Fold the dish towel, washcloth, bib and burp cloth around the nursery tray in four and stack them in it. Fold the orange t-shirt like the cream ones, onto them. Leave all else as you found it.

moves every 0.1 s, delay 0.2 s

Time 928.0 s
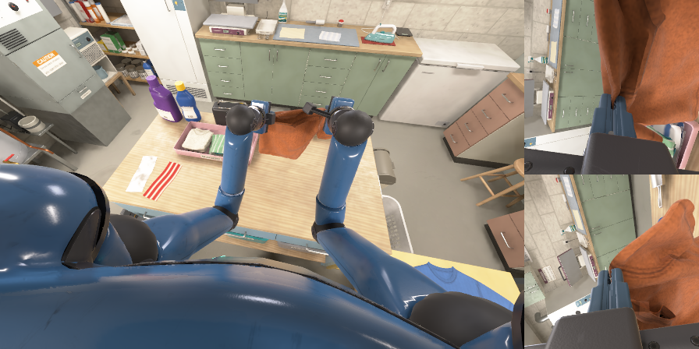C558 R555596369512548587490588453003e551639281 L508610379536554576489583446004e468644293

R506506510 L505505509
R506506511498500501500 L505505510499500500500
R507507511498500501500 L506506510
R507507511498500500500 L506506510
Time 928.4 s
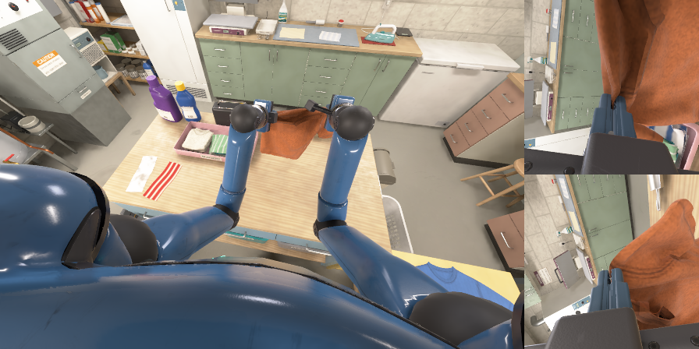C558 R558599374511550586490586451003e553638283 L510613383536555575488583445004e469643294

R507507511498500500500 L506506510
R507508512498500501500 L506507511500500500500
R507509513498500501500 L506508512
R508509513498500501500 L507508512
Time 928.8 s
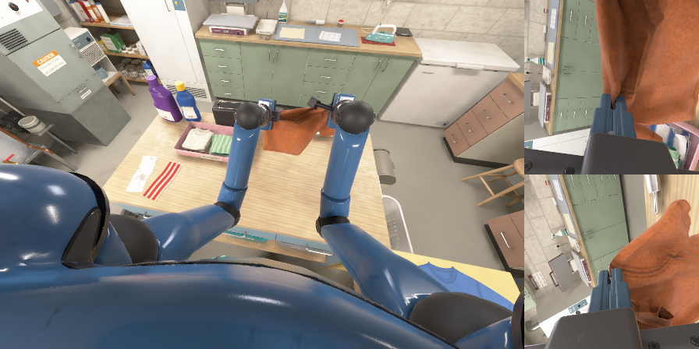C558 R561603379511553584489585448003e555637284 L513616388536556575488582444004e470642295

R508510513497500500500 L507509512499500500500
R508511513497500500500 L507510512
R508511513498500501500 L507510512
R508512513498500501500 L507510512500500501500
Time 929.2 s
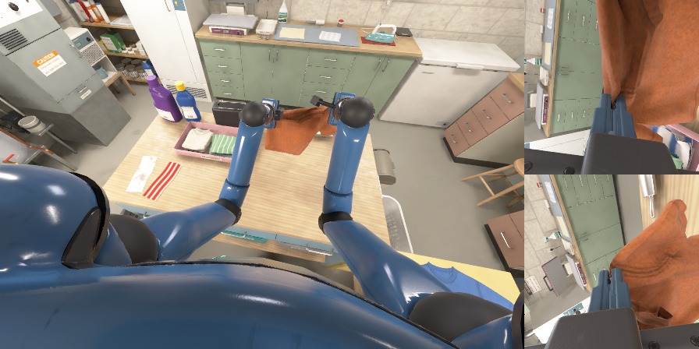C558 R565608385510557582488582444003e557636286 L517620394536557574488582443004e470641297

R508513513497500501500 L507510512499500501500
R509514515497500501500 L507512513498500500500
R510515516497500500500 L508513514498500500500
R510516517497500500500 L509513515498500501500
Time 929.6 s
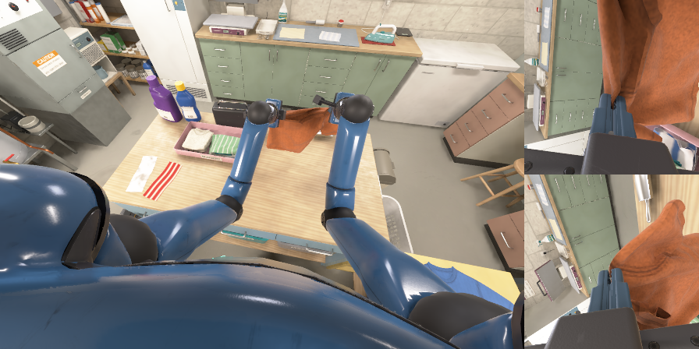C558 R568614392509560579487580441003e559634288 L520625400536558573488580442004e472639299

R510516517497500501500 L509514515497500501500
R510517516497500501500 L509515515497500500500
R509518514497500501500 L509516515497500500500
R508518512497500501500 L509516514497500501500
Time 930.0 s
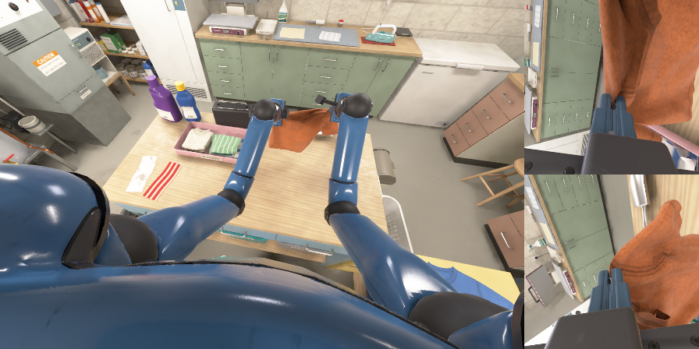C558 R573621400509564576487576437003e561631291 L524632407535562570487578438004e474636303

R507519510497500501500 L508516513497500501500
R504520506496500501500 L507517511497500501500
R502520502496500500500 L505518509497500501500
R500520497496500500500 L503517505497500500500
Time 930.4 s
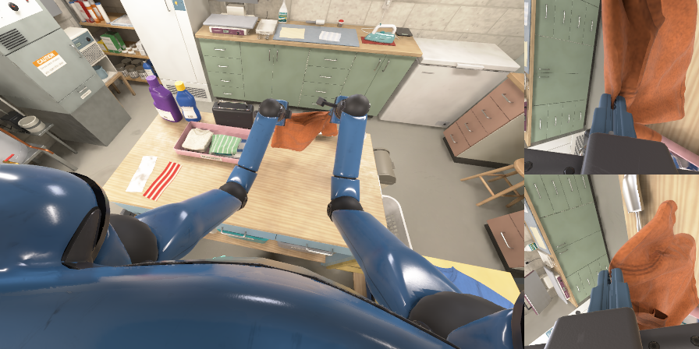C558 R576630404508569572486572433003e563629293 L528640413535566567486574435004e476632307

R498521491495500501500 L501518502497500500500
R496522485494500502500 L500519497496500501500
R495522482494500502500 L499520493494500501500
R496522480494500501500 L498522488494500501500
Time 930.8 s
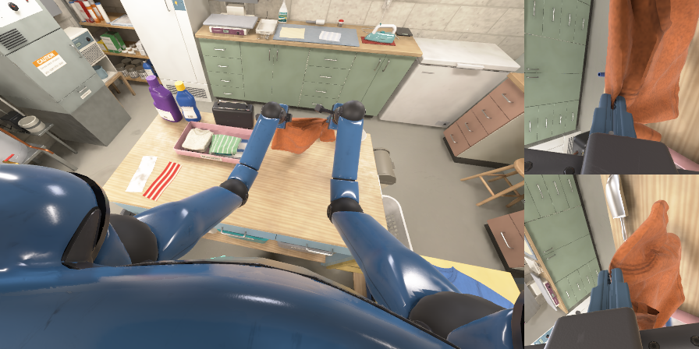C558 R575640401507574567485567427003e563632290 L529648414534569563485571431004e476631308

R496521479494500501500 L496523486494500502500
R495519478494500501500 L496522484494500502500
R495517479495500501500 L496519483494500501500
R495516479496500501500 L496518482494500501500
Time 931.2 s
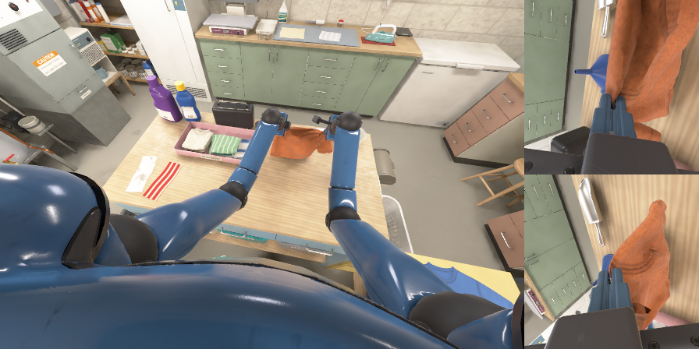C558 R573651391505580559483559421003e562636285 L527660408532576556483563424004e475634305

R495514478496500501500 L496515482494500502500
R495513477495500501500 L496514481495500502500
R495513476495500501500 L496513481496500501500
R495512476496500501500 L496512479496500501500
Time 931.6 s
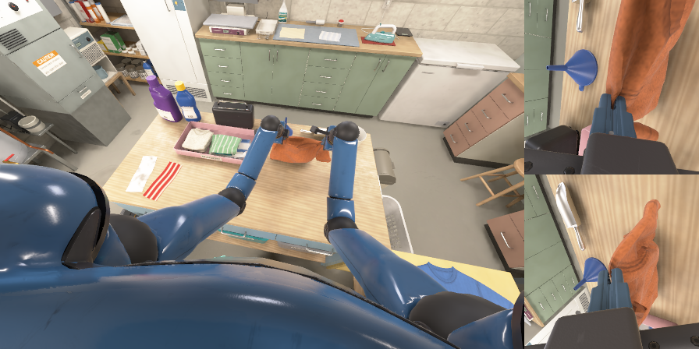C558 R571656382504584555483554418003e561641278 L526666401531581550482557419004e474637301

R495511475496500501500 L495511478495500501500
R495511475496500501500 L495511477495500501500
R495512476496500501500 L495510478495500501500
R495512476495500501500 L495510478495500501500
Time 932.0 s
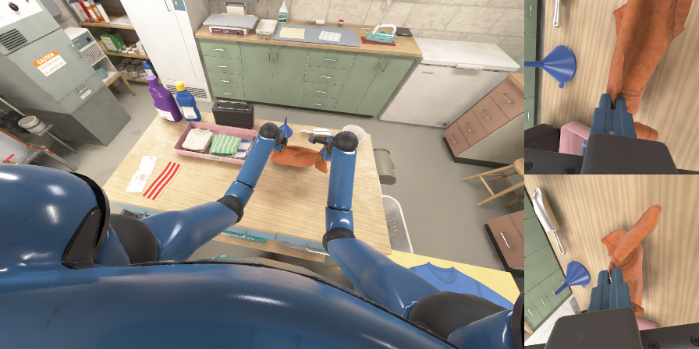C558 R569662371503587549482549415003e560645271 L524671391530584545482551416004e472641295

R495512477495500501500 L495510478496500501500
R495512477496500501500 L495510479496499502500
R495512477496500501500 L495510479496499502500
R495512478496500500500 L496510479496500501500
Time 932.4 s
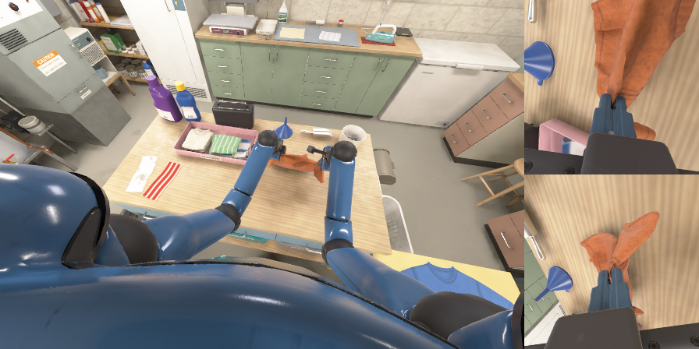C558 R567667361502590544481543412003e559649263 L521676381528588539481545413004e469645290

R496511480496500500500 L496509481496500501500
R497506488 L497505488
R499502496
L500501500499500500500
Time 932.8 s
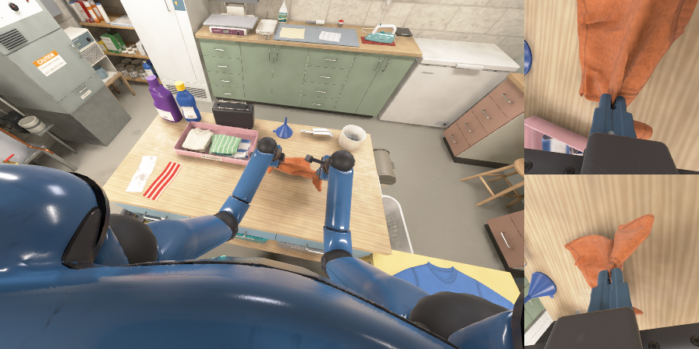C558 R565672353502592539481539410003e558651258 L520679374526590535481541411004e468647285

hold
hold
hold
R498504490498500501500 L498503491498500501500
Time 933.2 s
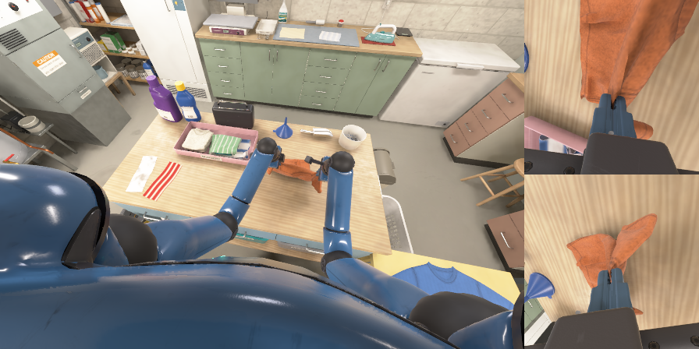C558 R565672353502592539481539410003e558651257 L520680374526590534481540410004e468647285

R496509481497500501500 L496507483497500501500
R495511479497500501500 L495508480497500501500
R495511479497500501500 L496508480496500501500
R496510480496500501500 L496508481496500501500
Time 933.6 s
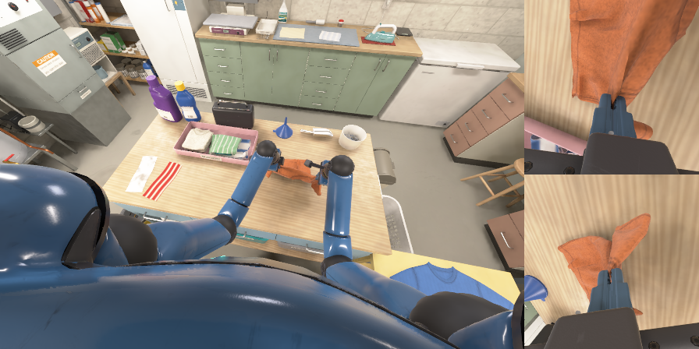C558 R564675347500593536481535408003e557652253 L519682368525592531480537409004e466649282

R496510481496500500500 L496508482496500501500
R496511482496500500500 L496508482496500501500
R496511482496500501500 L496507483497500501500
R496510482497500501500 L496508483496500501500
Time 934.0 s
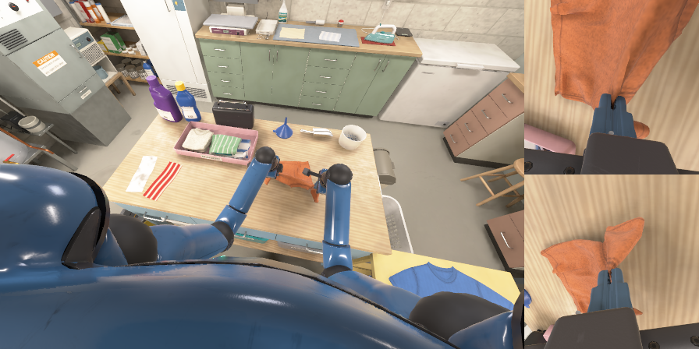C558 R562680338500595531480530407003e557654246 L517686360524593526480531407004e464651277

R496509482497500501500 L496507483496500501500
R497508483496500501500 L496506484496500501500
R497509484496500501500 L497506485496500501500
R497509485497500501500 L497506485496500501500
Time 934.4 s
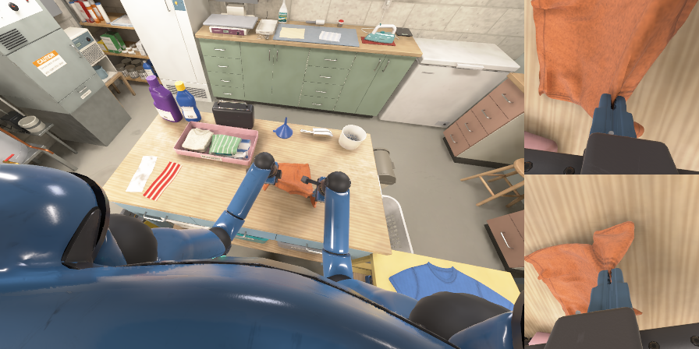C558 R560684330498597526480525405003e556655240 L515689352523595521480526406004e462652273

R497509485497500501500 L497506485496500501500
R497508486497500500500 L497505486497500501500
R497507486497500500500 L497505487497500501500
R497507487497500501500 L497505487497500500500
